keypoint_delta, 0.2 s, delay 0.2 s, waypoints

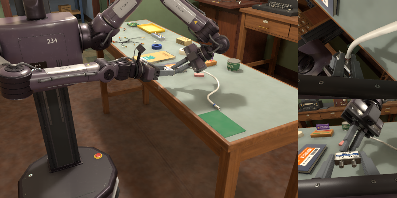R 64 432 1063, 85 23 47, 49 0 -87, 54. L 100 438 1082, -83 54 12, 35 69 -63, 11. Camera 1312, -1 47 88, 100 2 0

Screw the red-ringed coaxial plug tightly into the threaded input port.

R500499500503499493495499510 L473475548551529408552568405
